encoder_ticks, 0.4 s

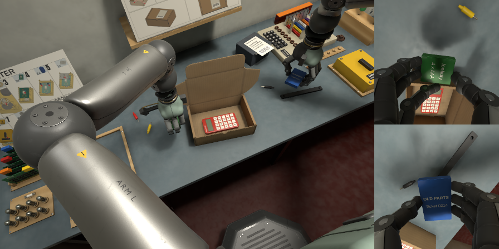R joints 100 42 -115 88 -72 7 -74, 577 -298 120, 1 -1 -100, -87 -49 -1, 44, tips 0 -32 144, 23 30 146, 0 30 146, -23 30 146. L joints 100 30 -115 87 -69 7 -41, 596 195 118, 5 0 -100, 99 -13 5, 47, tips 0 32 145, 23 -31 147, 0 -32 147, -23 1 144. Torso joints 761. Base. Camera 179 243 763, 51 -11 -85, -38 -92 -11
3189,2530,741,3052,1229,2129,1205,44,0,-32,144,23,30,146,0,30,146,-23,30,146,3182,2390,743,3034,1264,2128,1582,47,0,32,145,23,-31,147,0,-32,147,-23,1,144,761,0,0,2048

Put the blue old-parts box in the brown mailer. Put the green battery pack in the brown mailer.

3215,2519,740,3244,1234,2098,1781,29,0,-10,138,23,18,144,0,18,144,-23,18,144,3156,2247,773,3005,1246,2144,1651,31,0,19,142,23,-20,145,0,-19,145,-23,2,143,761,0,0,2048
